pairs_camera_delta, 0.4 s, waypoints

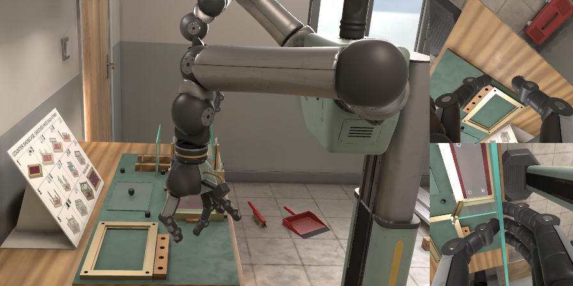R -16 -94 1306, 17 93 32, 98 -18 0, 0, tips 0 -9 144, 23 7 146, 0 6 147, -23 7 146. L -51 167 873, -5 94 32, -78 16 -60, 26, tips 0 23 145, 23 -102 129, 0 -21 146, -23 -99 132. Base. Camera 656, 5 -95 -32

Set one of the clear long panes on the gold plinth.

R: position x=+10 y=-7 z=+58 rotation rx=+0.7 ry=+1.2 rz=-3.4 thumb thumb_x=+0 thumb_y=+21 thumb_z=-12 index index_x=+0 index_y=-10 index_z=-5 middle middle_x=+0 middle_y=-14 middle_z=-6 ring ring_x=+0 ring_y=-9 ring_z=-4 | L: position x=+0 y=-1 z=+0 rotation rx=-0.1 ry=+0.0 rz=+0.0 thumb thumb_x=+0 thumb_y=+0 thumb_z=+0 index index_x=+0 index_y=+0 index_z=+0 middle middle_x=+0 middle_y=-1 middle_z=+0 ring ring_x=+0 ring_y=-4 ring_z=-4 | base forward=+0 left=+0 turn_left=+0.0
